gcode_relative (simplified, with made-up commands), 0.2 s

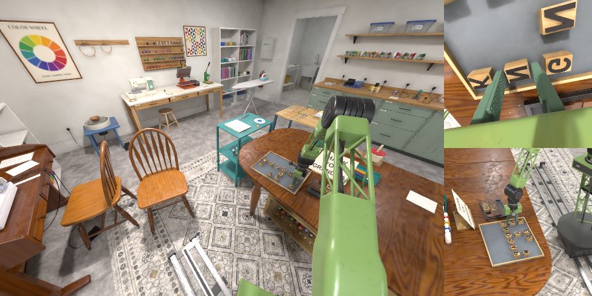R 910 5 23, 1 0 -100, 93 -38 1, 43. Base. Camera 21 228 878, 75 31 -59, 38 -93 0

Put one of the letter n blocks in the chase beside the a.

G91 G1 X-0.1 Y0.0 Z-0.2 A0.0 B0.0 C0.0 S21.9
